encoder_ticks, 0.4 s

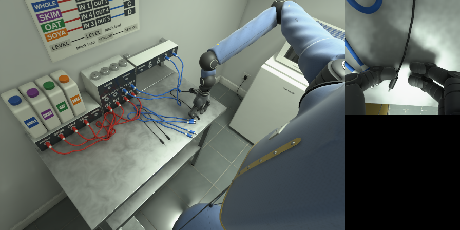R joints 90 62 -122 129 -64 -19 -110, 496 -354 3, 1 1 -100, -13 -99 -1, 23, tips 0 -24 158, 15 23 160, -15 22 161. Torso joints 797. Base. Camera 244 391 898, 31 -55 -77, -80 -59 10
3076,2755,664,3514,1317,1828,793,23,0,-24,158,15,23,160,-15,22,161,797,0,0,2048

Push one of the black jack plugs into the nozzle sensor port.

3063,2753,673,3528,1311,1815,941,23,0,-24,158,15,22,160,-15,22,160,797,0,0,2048
